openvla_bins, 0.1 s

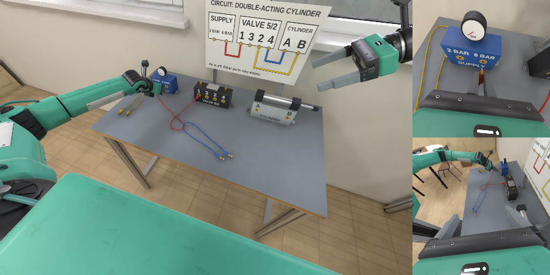R 294 -165 418, -79 18 58, 29 -73 62, 110. L -235 -249 854, 27 -12 96, 93 30 -23, 12. Base. Camera 570, 0 -62 -79

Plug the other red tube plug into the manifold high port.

128 128 128 128 128 128 255 128 128 128 128 128 128 0 128 128 128
